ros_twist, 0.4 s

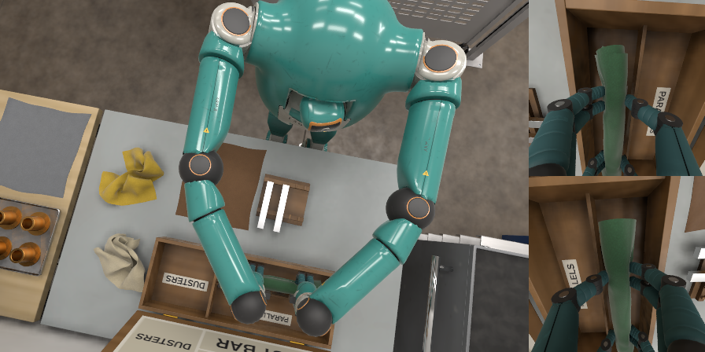R 620 -75 931, -1 1 -100, -100 0 1, 23, tips 0 -18 146, 12 23 147, -12 23 147. L 619 60 931, 0 1 -100, 100 0 0, 24, tips 0 18 146, 12 -23 147, -12 -23 146. Base. Camera 459 -79 1804, -16 -3 -99, -19 98 0

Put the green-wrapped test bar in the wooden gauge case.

right_twist: {linear: {x: -0.001, y: 0.000, z: -0.013}, angular: {x: 0.00, y: 0.00, z: 0.00}}
right_gripper: {position: 0.008}
right_thumb: {thumb_x: 0.000, thumb_y: 0.000, thumb_z: 0.000}
right_index: {index_x: 0.000, index_y: 0.000, index_z: 0.000}
right_middle: {middle_x: 0.000, middle_y: 0.000, middle_z: 0.000}
left_twist: {linear: {x: 0.002, y: 0.000, z: -0.013}, angular: {x: 0.00, y: 0.00, z: 0.00}}
left_gripper: {position: 0.008}
left_thumb: {thumb_x: 0.000, thumb_y: 0.000, thumb_z: 0.000}
left_index: {index_x: 0.000, index_y: 0.000, index_z: 0.000}
left_middle: {middle_x: 0.000, middle_y: 0.000, middle_z: 0.000}
cmd_vel: {linear: {x: 0.000, y: 0.000}, angular: {z: 0.000}}
